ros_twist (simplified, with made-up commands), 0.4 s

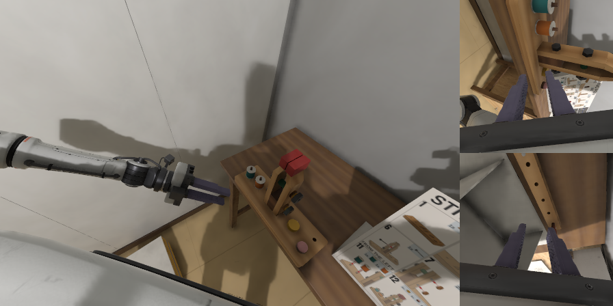R 369 -541 161, -45 -12 -89, 28 -96 -1, 38. L 371 103 102, 19 -88 -44, 35 -36 87, 33. Base. Head 15 47. Camera 147 21 561, 66 18 -73, 26 -97 0

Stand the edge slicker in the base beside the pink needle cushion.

right_twist: {linear: {x: -0.157, y: -0.164, z: -0.033}, angular: {x: 0.00, y: 0.00, z: 0.00}}
right_gripper: {position: 0.038}
left_twist: {linear: {x: 0.000, y: 0.000, z: 0.000}, angular: {x: 0.00, y: 0.00, z: 0.00}}
left_gripper: {position: 0.033}
cmd_vel: {linear: {x: 0.000, y: 0.000}, angular: {z: 0.000}}
head: {pan: 0.00, tilt: 0.00}
